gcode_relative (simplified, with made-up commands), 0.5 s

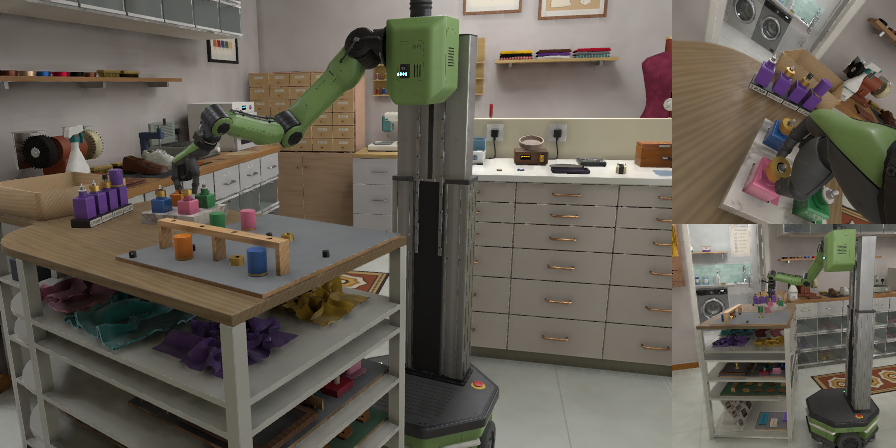R 492 -533 980, 1 0 -100, 5 -100 0, 11, tips 9 29 124, 21 65 125, 7 43 71, -10 40 64. Base. Camera 1714 593 1260, -86 -46 -24, -47 89 -2

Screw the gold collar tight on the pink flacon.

G91 G1 X0.0 Y0.0 Z0.0 A0.0 B0.0 C0.0 S18.0
M100 (thumb) -2.3 -20.0 3.3
M100 (index) -4.4 20.1 4.0
